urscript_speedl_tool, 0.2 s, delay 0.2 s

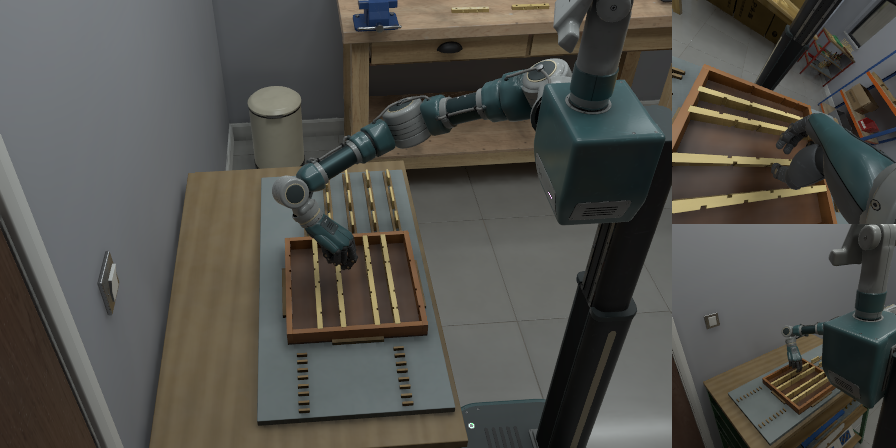R -23 1215 1252, 0 100 0, 93 0 -36, 21, tips 15 29 124, 23 65 125, 6 65 126, -10 40 66, -22 39 60. Base. Camera 2147, -1 66 75, 100 2 0

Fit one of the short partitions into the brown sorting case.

speedl(in_tool([0.005, -0.018, -0.005, 0.00, 0.03, 1.10]), a=5)
rq_move(196)
set_thumb([0.000, 0.000, 0.000])
set_index([0.000, 0.000, 0.000])
set_middle([0.000, 0.000, 0.000])
set_ring([0.000, 0.000, 0.000])
set_little([0.000, 0.000, 0.000])
set_base([0.000, 0.000, 0.00])
